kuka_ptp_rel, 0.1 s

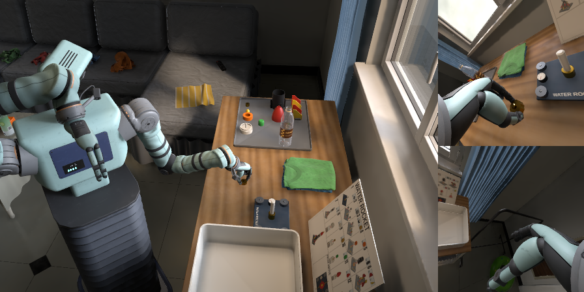R joints 148 48 -90 90 -103 105 -142, 405 -10 643, 0 0 -100, 100 0 0, 81, tips 13 -10 103, 18 89 104, 3 90 105. L joints -4 12 40 122 28 -127 95, 232 560 131, 0 0 -100, 8 -100 0, 12, tips 13 -22 104, 13 -56 105, 5 -38 52. Torso joints 294. Base. Camera 1138 -107 1242, -66 40 -63, 53 85 -2

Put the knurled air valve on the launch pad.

R: PTP_REL {A1 0.12, A2 -0.08, A3 0.00, A4 -0.08, A5 0.01, A6 0.09, A7 -0.03}
L: PTP_REL {A1 4.40, A2 -1.01, A3 -1.55, A4 -3.63, A5 -3.79, A6 -1.61, A7 3.91}
L: GRIP(0.0)
